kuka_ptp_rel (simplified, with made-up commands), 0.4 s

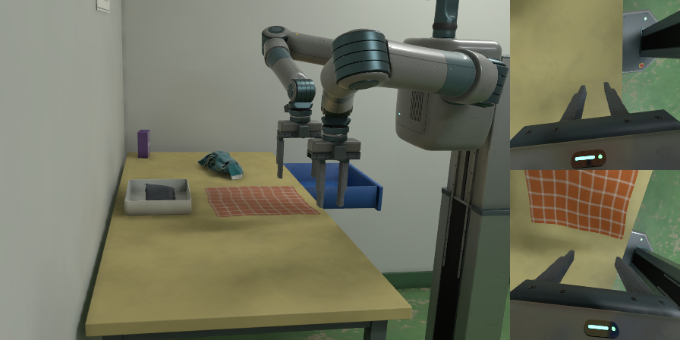R joints 102 37 -120 137 -100 68 6, 408 -165 277, 0 0 -100, -100 -7 0, 100. L joints 100 32 -117 139 79 -69 20, 391 133 278, 0 0 -100, -100 -5 0, 44. Torso joints 788. Base. Camera 827 1479 708, -17 -96 -24, -99 16 4

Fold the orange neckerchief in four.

R: PTP_REL {A1 0.02, A2 0.47, A3 -0.12, A4 0.19, A5 -0.19, A6 -0.08, A7 -0.23}
L: PTP_REL {A1 0.02, A2 -0.48, A3 0.13, A4 -0.04, A5 0.13, A6 -0.13, A7 0.41}
SET_base({forward -6.6, left -44.4, turn_left 0.00})
